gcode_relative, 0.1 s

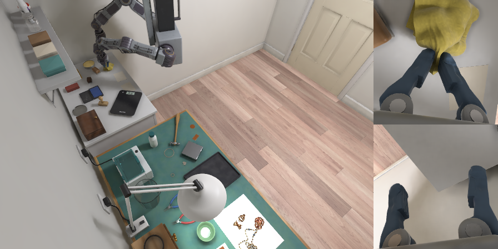R 458 -216 194, 0 0 -100, 100 4 0, 72. L 471 -74 125, -2 -25 -97, -100 8 0, 2. Base. Camera 214 1382 1182, -15 -57 -81, -97 26 -1

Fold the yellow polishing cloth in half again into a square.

T2 G91 G1 X-6.5 Y1.6 Z12.7 A0.0 B0.0 C0.0 S4.9
